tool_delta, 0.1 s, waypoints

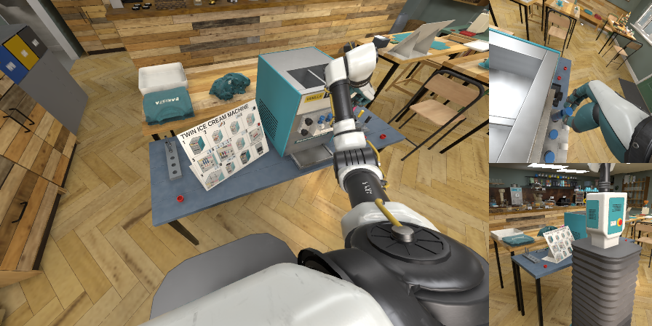R 427 391 597, -8 96 25, 99 5 12, 12, tips 14 32 125, 24 59 126, 6 61 125, -10 43 56, -22 41 51. Base. Head -20 52. Camera 1450, 1 80 60, 100 -1 0

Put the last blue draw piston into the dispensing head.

R498500503500499500488t502515495i498491497m500495498r500500500l501499501 B500500500 E497500
